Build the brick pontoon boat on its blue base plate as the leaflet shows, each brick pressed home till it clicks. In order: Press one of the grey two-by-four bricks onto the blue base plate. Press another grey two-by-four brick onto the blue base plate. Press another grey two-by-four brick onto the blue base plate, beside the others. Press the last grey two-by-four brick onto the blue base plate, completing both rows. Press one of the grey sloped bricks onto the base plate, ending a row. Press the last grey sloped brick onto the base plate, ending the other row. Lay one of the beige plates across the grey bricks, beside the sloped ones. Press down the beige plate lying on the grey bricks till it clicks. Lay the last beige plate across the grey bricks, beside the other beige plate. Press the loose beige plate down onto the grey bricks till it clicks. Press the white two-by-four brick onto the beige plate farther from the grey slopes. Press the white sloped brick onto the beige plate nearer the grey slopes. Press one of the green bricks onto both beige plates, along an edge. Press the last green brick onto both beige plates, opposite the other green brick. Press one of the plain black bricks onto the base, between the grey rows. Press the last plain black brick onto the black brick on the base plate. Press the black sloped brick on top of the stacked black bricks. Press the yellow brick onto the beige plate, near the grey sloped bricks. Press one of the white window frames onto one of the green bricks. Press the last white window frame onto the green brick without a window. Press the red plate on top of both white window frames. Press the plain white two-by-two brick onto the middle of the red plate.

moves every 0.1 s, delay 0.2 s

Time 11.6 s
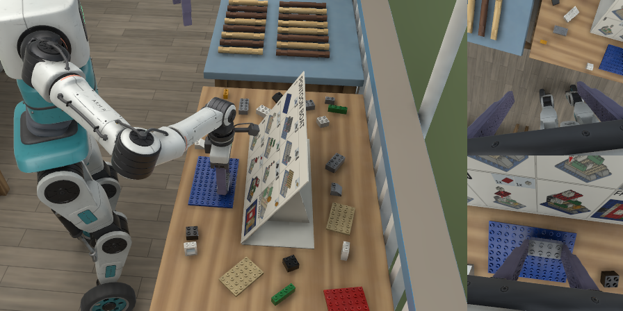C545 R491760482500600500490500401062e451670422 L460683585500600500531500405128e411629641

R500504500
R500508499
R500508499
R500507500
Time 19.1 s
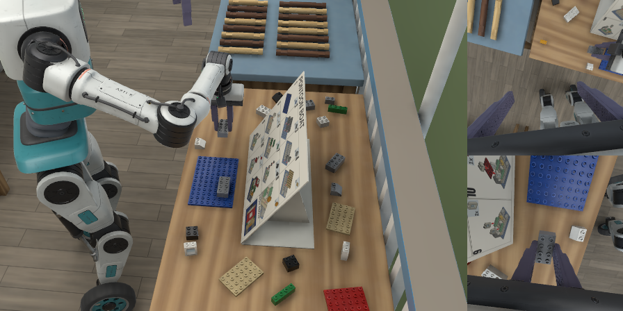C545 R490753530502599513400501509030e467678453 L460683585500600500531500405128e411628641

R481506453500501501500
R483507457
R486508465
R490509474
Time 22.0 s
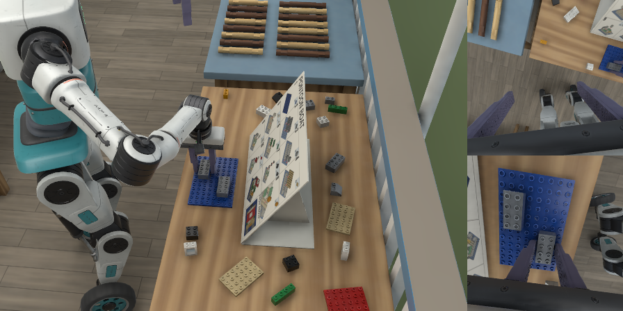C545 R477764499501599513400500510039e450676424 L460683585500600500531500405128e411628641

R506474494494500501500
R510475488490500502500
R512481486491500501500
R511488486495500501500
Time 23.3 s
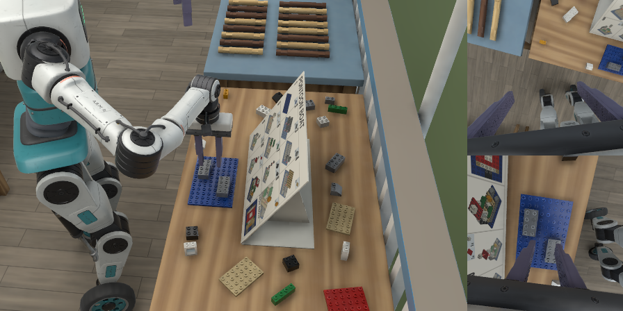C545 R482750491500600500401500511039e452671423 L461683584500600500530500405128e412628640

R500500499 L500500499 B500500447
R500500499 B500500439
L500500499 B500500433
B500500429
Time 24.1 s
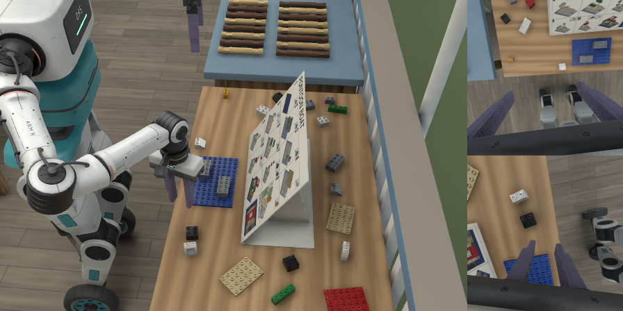C545 R462750454500600500410500544039e411670400 L474683548500600500496500400128e448628617

B500500431
B500500437
B500500444
B500500452
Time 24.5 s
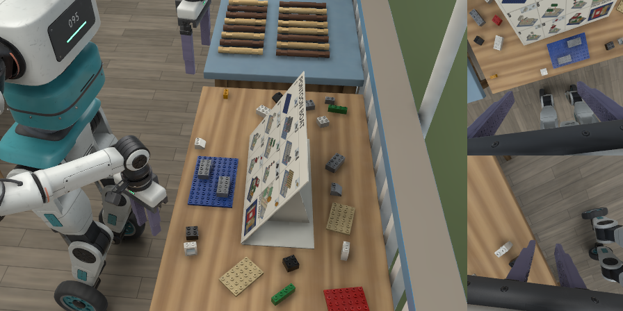C545 R443750434500600500423500563039e380670393 L476683523500600500473500404128e466628596

B500500462
B500500473
L501500501 B500500484
R501500501 B502500494
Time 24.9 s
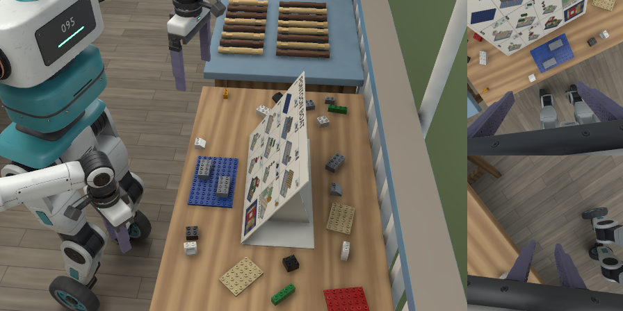C545 R428750423500600500433500574039e360670393 L474683506500600500459500409128e475628580

B510500500
B523500501
B536500500
B547500499
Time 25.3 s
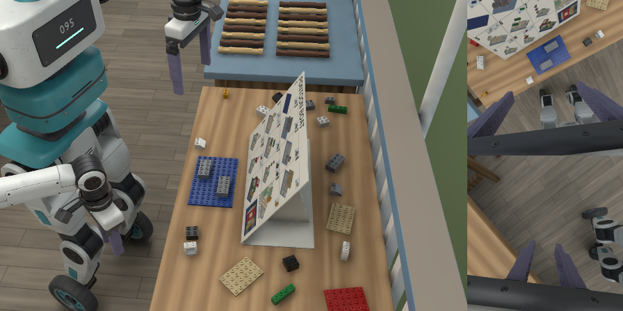C545 R426750421501600500435500576039e358671392 L474682503500600500456500410128e478628576

L501501500 B555500499
B559500499
B559500499
B554500500
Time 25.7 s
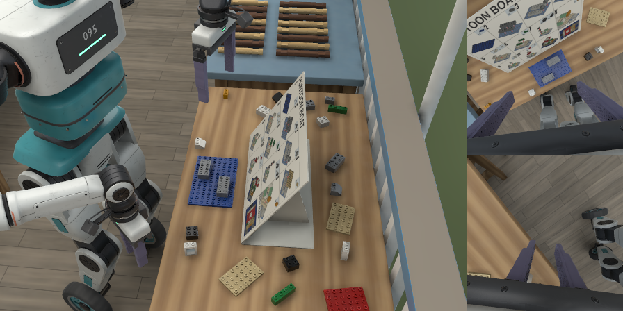C545 R444750412500600500435500576039e375671384 L492683494500600500456500410128e496628568

B547500500
B536500500
B523500499
B510500500
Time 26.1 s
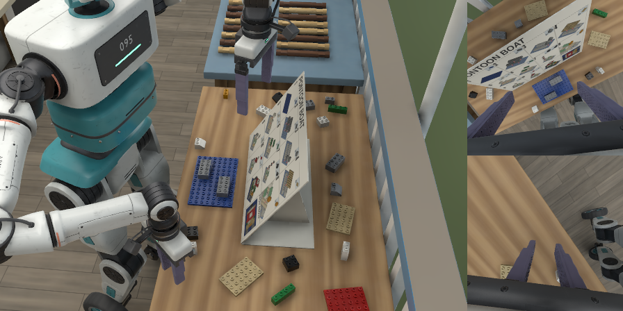C545 R466750401500600500435500576039e397671373 L514683483500600500456500410128e518628557

hold
hold
hold
hold
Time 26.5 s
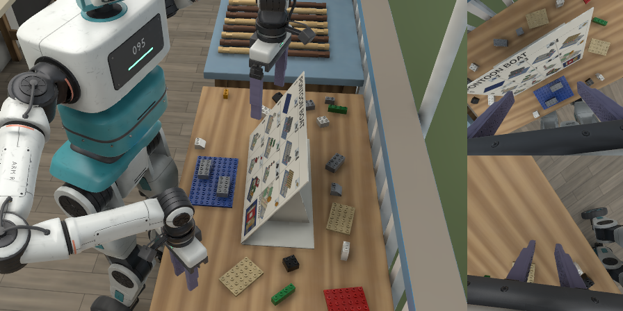C545 R471750399500600500435500576039e403671370 L520683480500600500456500410128e523628554

hold
hold
L503507511500499500491
L505514522500499500476
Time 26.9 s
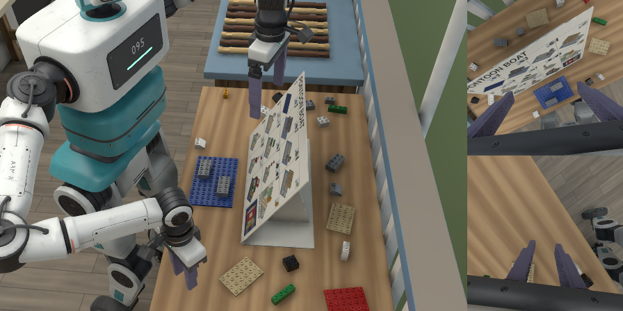C545 R471750399500600500435500576039e402671370 L520683480500600500456500410128e523628554

L505519534500497500500
L503521543500494500461
L500521548500493500500
L499520549500493500463
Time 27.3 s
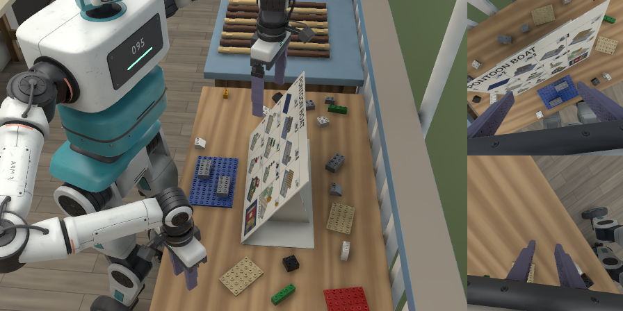C545 R471750399500600500435500576039e403671370 L521688489500600500458500409128e524632564

L497520550501493501500e484511549
L496519550501492501485e480512548
L497517549501492500500
L497518550501493500491
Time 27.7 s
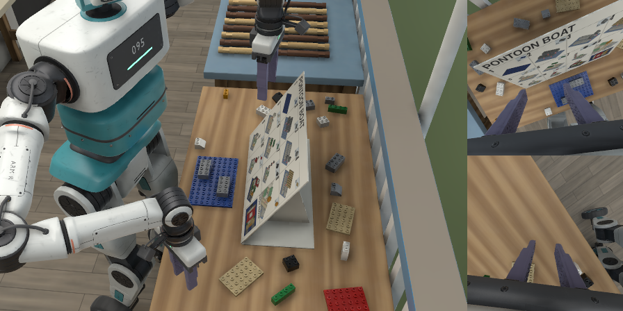C545 R471750399500600500435500576039e403671370 L521697511500600499469499405074e519638586

L497519550501493500500
L498520549501492500500
L500521548501492501500
L502522548501493501500
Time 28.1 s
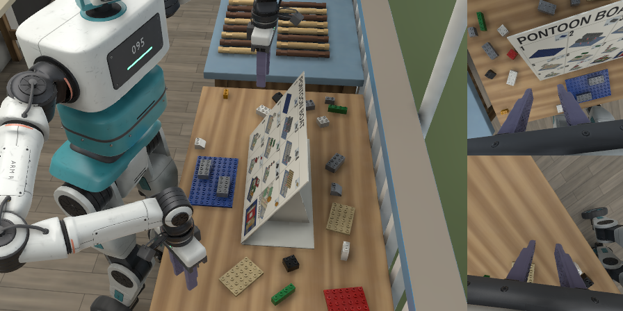C545 R471750399500600500435500576039e403670370 L520705533500600499480500402050e506646607

L504524547501493500500
L507525546501492499500
L511527543500492500500
L515530540500493500500e474507509
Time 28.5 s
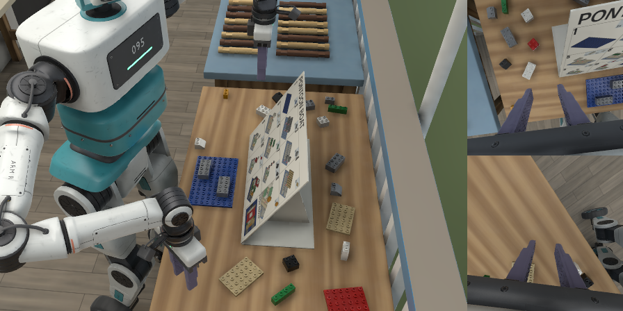C545 R471750399500600500435500576039e403670370 L520716555500600500492500400050e487653622

L521533535501493500500e487507504
L527534528501492499500e500502500
L532536521501492499500
L535536514500493499500
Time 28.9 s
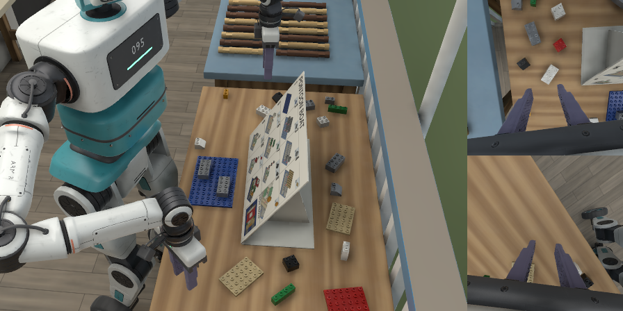C545 R471750399500600500435500576039e403671370 L527729572499600499503500400050e476657627

L539535506500493499500
L540534500500493499500
L538530494500493499500
L535525491500494499500
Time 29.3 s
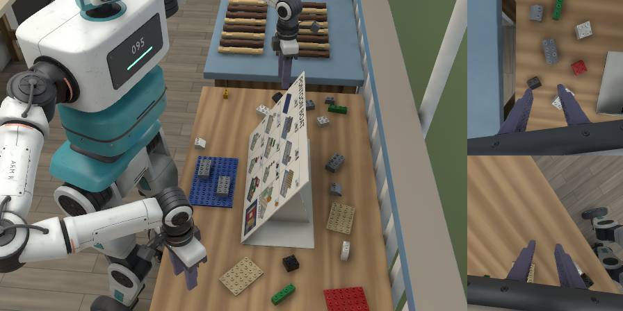C545 R471750399500600500435500576039e403670370 L542745579499600500515500401050e485655623

L529520491
L521514492500499499500
L511507494
hold
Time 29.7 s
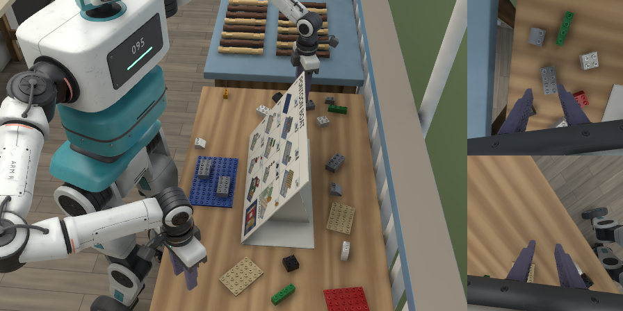C545 R471750399500600500435500576039e403670370 L557757577499600500522500403050e500656613

hold
hold
L500508499
L499515498500501500500
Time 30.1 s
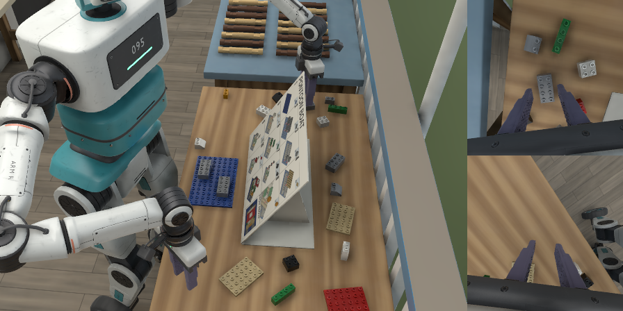C545 R471750399500600500435500576039e403670370 L560759576500600500523500403050e503657611

L499516499
L500513499
L500508500
L500504500
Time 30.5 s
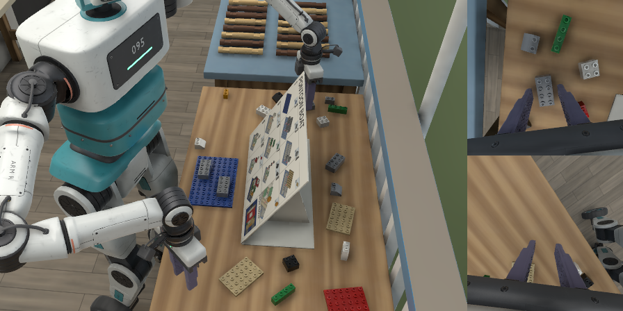C545 R471750399500600500435500576039e403670370 L559764575500600500522500402050e504658609

L500502500
hold
hold
L500500500500500500460
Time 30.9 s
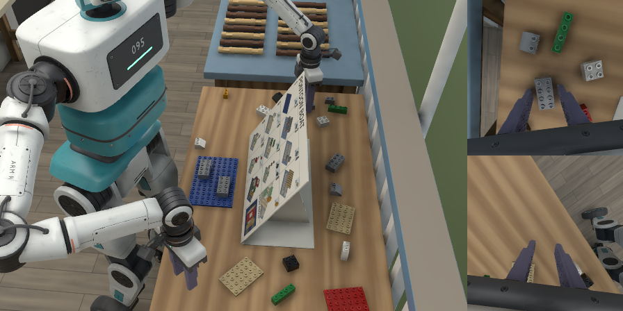C545 R471750399500600500435500576039e403670370 L559766575500600500522500402050e505659609

L500500500500500500460
L500500500500500500460
hold
L500500499500500500467
hold
L500500500
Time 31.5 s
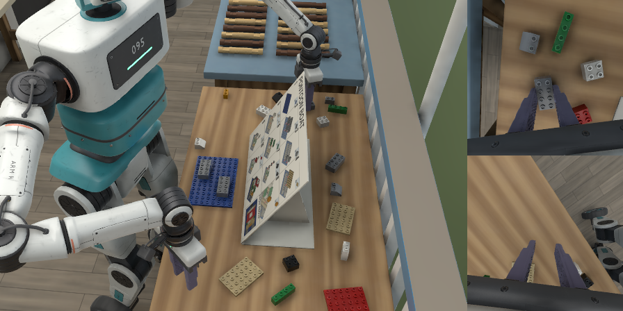C545 R471750399500600500435500576039e403670370 L559766575500600500522500402031e505659609

hold
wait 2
L500494500
L500486500
L499472500500502500500
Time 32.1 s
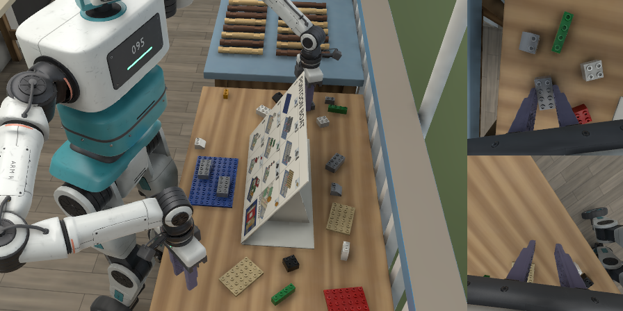C545 R471750399500600500435500576039e403670370 L559766575500600500522500402030e505659609

L499460499500504500500
L497451497500507500500
L495448495500511501500
L493447493500514501500
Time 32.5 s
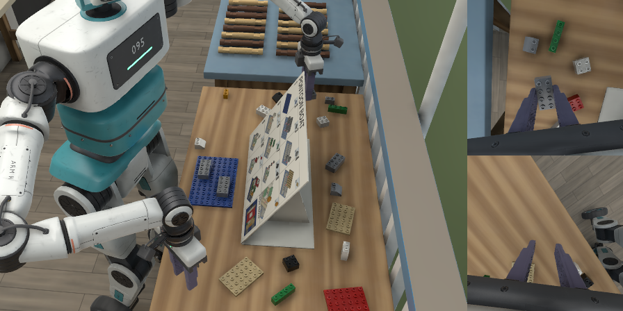C545 R471750399500600500435500576039e403670370 L559752575501600500518500402030e501656612

L491447491501514501500
L489448488501514501500
L487449485500515501500
L484451482500515501500
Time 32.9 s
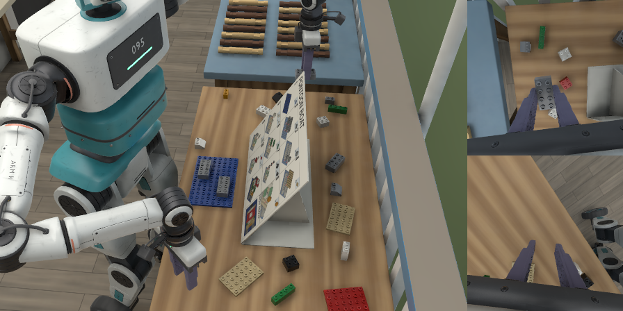C545 R471750399500600500435500576039e403670370 L556728571501600500498500400030e496653617

Re501500500 L481453480500515501500e503490497
L479456476500515501500
L477458473500515501500
L473463470500515501500
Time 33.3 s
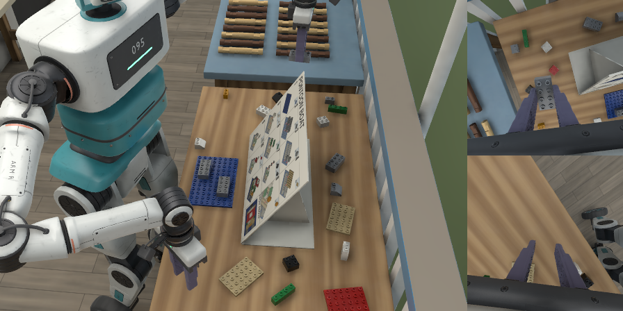C545 R471750399500600500435500576039e403670370 L548706563501600500475500403030e495650617

L471467468500515501500
L468472465500515501500
L466477462500514501500
L465483461500514501500e515480481
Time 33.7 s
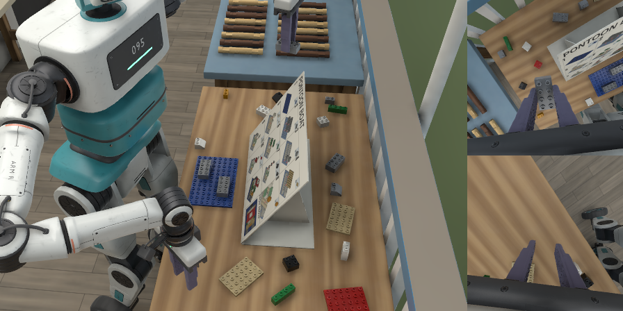C545 R471750399500600500435500576039e403670370 L536690550501600500453501412030e499646613

L464488460500515501500
L464494459499515501500
L464500458499515501500
L463507458499514501500
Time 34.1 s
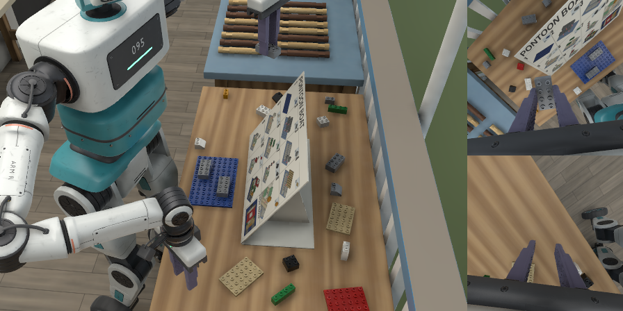C545 R471750399500600500435500576039e403670370 L521683533501600501435502424030e506638605

L463512459499514501500
L465518461499515502500e516487462
L467523462499515502500e516491459
L468529463499514501500
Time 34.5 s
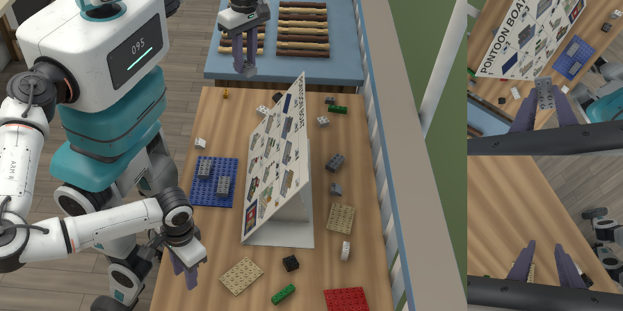C545 R471750399500600500435500576039e403670370 L505687515501600501420501441030e515631590

L469533465499514501500
L472537468499515501500
L475541471499515501500
L477545474499515501500e508517457
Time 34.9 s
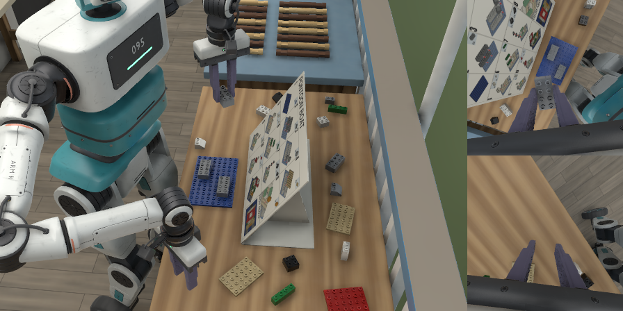C545 R471750399500600500435500576039e403670370 L491700500501600501408501460030e522629570

L479547477498514500500e505520460
L482549480498514500500e503524463
L485551482499515501500
L488553485499515501500
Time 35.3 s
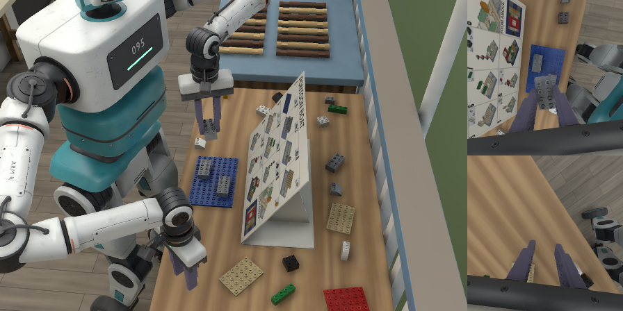C545 R471750399500600500435500576039e403671370 L482719490501600501402501481030e525636550

L490553488499514500500
L492550491499511500500
L495546494499508500500
L497537497499505500500
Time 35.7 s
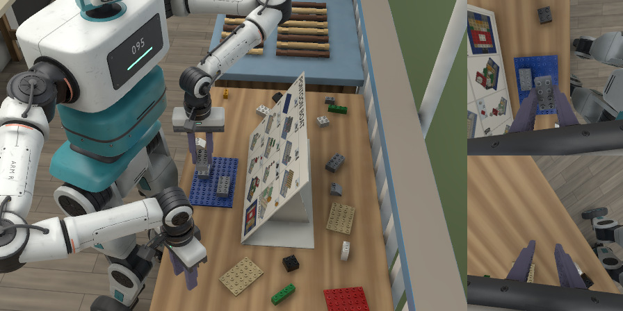C545 R471750399500600500435500576039e403670370 L477742484500600501400500503030e526650537

L498527498e497514493
L499514499
L500504500
hold
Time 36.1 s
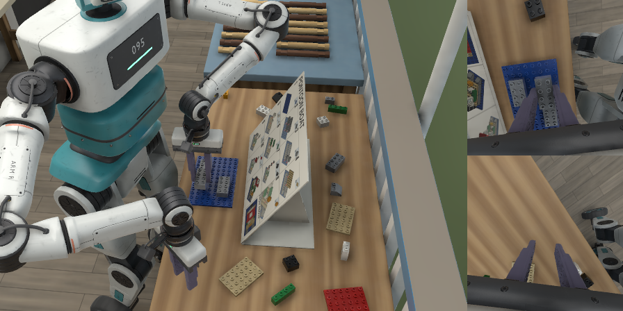C545 R471750399500600500435500576039e403670370 L476757482500600500400500509030e524660532

hold
L499508501
L499515502
L500512503
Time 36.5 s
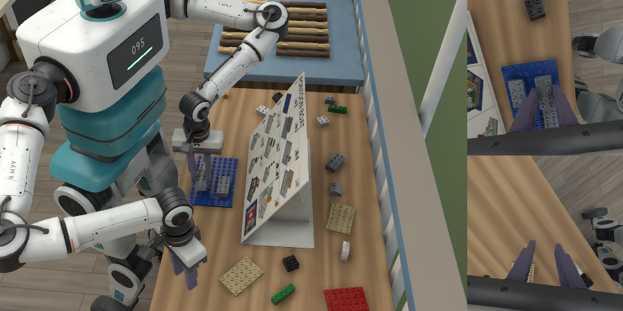C545 R471750399500600500435500576039e403670370 L476757482500600500400500509030e524660532

L500506503
L500505502
L500506501
L501510500
